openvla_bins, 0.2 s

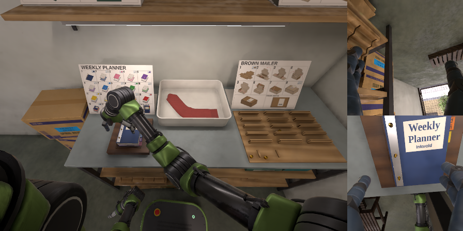R -264 68 697, 0 60 80, 100 1 -1, 113, tips 0 -66 146, 12 64 147, -12 64 147. L -351 572 898, -48 41 77, -52 57 -63, 126, tips 0 75 145, 12 -74 147, -12 -74 147. Base. Head 6 53. Camera 1522, 0 -61 -80

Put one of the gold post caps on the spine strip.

162 132 125 129 134 139 192 128 134 128 128 121 127 128 121 127 128 128 128 128 128 128 255 128 128 128 128 128 128 128 128 128 128 128 128 128 128
